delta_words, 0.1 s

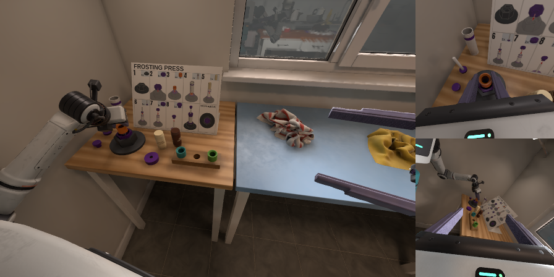R 229 205 204, -85 15 51, 41 -43 80, 128. L -359 391 504, -18 72 67, 97 1 25, 37. Base. Camera 498, 0 68 73, 100 0 0

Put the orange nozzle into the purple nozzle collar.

L down 5 near 1 close 6 B500500500
